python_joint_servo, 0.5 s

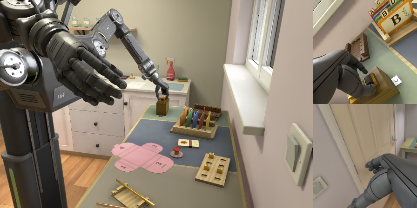R joints 16 106 6 134 60 -65 136, 481 -340 425, 73 37 -57, 47 -88 2, 81, tips 13 -10 103, 18 89 104, 3 90 105, -11 90 102, -24 88 86. L joints 25 121 -79 114 54 3 48, 284 552 96, 1 0 -100, -99 -13 -1, 16, tips 13 -19 104, 13 -59 105, 6 -37 59, -8 -34 52, -18 -33 46. Torso joints 782. Base. Camera 653 -664 513, -30 89 -34, 95 32 1
right.servo_j([0.287, 1.855, 0.107, 2.335, 1.040, -1.131, 2.377])
right.gripper.move(0.081)
right.move_thumb(0.013, -0.010, 0.103)
right.move_index(0.018, 0.089, 0.104)
right.move_middle(0.003, 0.090, 0.105)
right.move_ring(-0.011, 0.090, 0.102)
right.move_little(-0.024, 0.088, 0.086)
left.servo_j([0.429, 2.113, -1.380, 1.985, 0.938, 0.059, 0.841])
left.gripper.move(0.016)
left.move_thumb(0.013, -0.019, 0.104)
left.move_index(0.013, -0.059, 0.105)
left.move_middle(0.006, -0.037, 0.059)
left.move_ring(-0.008, -0.034, 0.052)
left.move_little(-0.018, -0.033, 0.046)
torso.move(0.782)
base.move(0.000, 0.000, 0.000)

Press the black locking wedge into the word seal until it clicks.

right.servo_j([0.290, 1.854, 0.106, 2.336, 1.040, -1.132, 2.376])
left.servo_j([0.521, 2.151, -1.449, 2.003, 0.940, 0.107, 0.816])
left.move_index(0.013, -0.060, 0.105)
left.move_middle(0.006, -0.036, 0.062)
left.move_ring(-0.008, -0.034, 0.055)
left.move_little(-0.017, -0.033, 0.050)
